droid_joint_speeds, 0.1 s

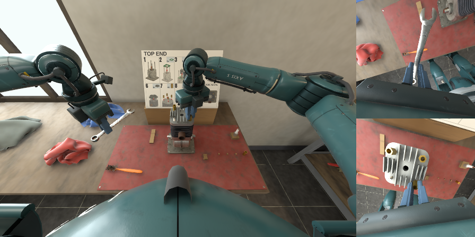R joints 87 22 -82 95 -93 97 -133, 455 -51 254, 1 0 -100, 43 -90 0, 12. L joints 109 62 -99 126 -80 91 31, 360 238 287, 1 1 -100, -53 -85 -1, 12. Torso joints 449. Base. Head 0 46. Camera 110 0 592, 70 0 -72, 0 -100 0

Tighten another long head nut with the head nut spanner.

[0.00, 0.00, 0.00, 0.00, -0.01, 0.00, 0.15, 1.00, 0.00, 0.00, 0.00, 0.00, 0.00, 0.00, 0.00, 1.00, 0.000, 0.000, 0.000, 0.00, 0.00, 0.00]
